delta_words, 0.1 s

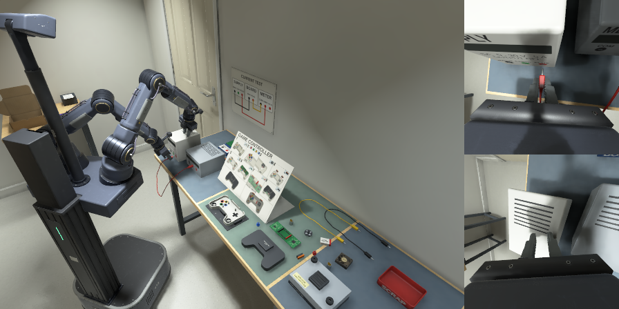R -299 807 1454, -25 92 30, 72 39 -58, 22. L -407 931 1376, 25 89 37, 57 17 -80, 11. Base. Camera 980, -1 56 83, 100 2 0

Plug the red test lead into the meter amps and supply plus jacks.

R right 1 down 3 tipaway 0 open 1 L right 3 away 3 close 11 B500500500
